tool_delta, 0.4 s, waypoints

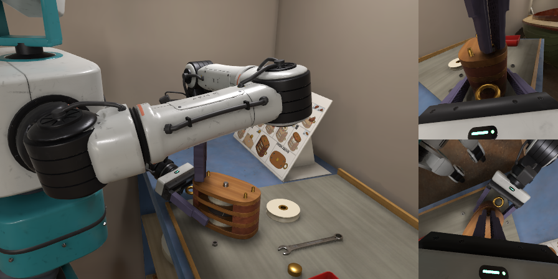R -18 418 782, 0 100 0, 19 0 98, 12. L 24 519 773, 76 31 -57, -60 0 -80, 98. Base. Camera 552, 0 38 93, 100 -1 0

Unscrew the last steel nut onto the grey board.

R500500500500500393488 L500500500500500500490
